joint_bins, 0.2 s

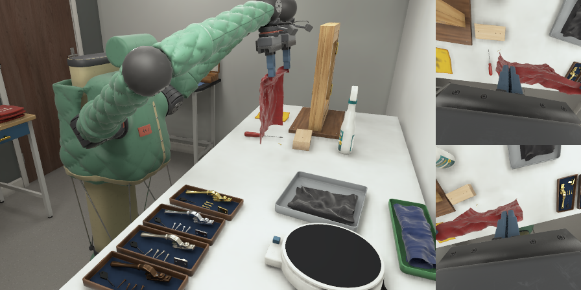R joints 123 25 -85 96 -65 102 -104, 670 27 356, 13 0 -99, 0 -100 0, 2. L joints 147 43 -117 104 125 -92 52, 671 216 354, 13 0 -99, -1 -100 0, 2. Torso joints 457. Base. Camera 1004 -1059 558, -41 83 -39, 90 45 0

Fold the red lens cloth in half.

126 135 126 128 121 126 119 5 123 119 129 122 125 135 130 13 129 128 128 128
